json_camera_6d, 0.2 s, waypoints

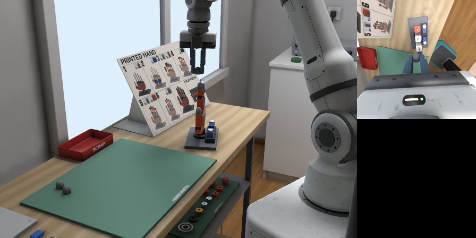R 62 -159 1361, 0 94 35, 99 5 -14, 18. Base. Camera 600, 0 -93 -36
{"arm": {"position": [0.062, -0.159, 1.361], "rotation": [0.152, -0.348, 0.925, 0.988, 0.051, -0.143], "gripper": 0.018}, "base": [0.000, 0.000, 0.000]}

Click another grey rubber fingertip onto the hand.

{"arm": {"position": [0.071, -0.153, 1.373], "rotation": [0.146, -0.351, 0.925, 0.989, 0.048, -0.138], "gripper": 0.000}, "base": [0.001, 0.000, 0.000]}
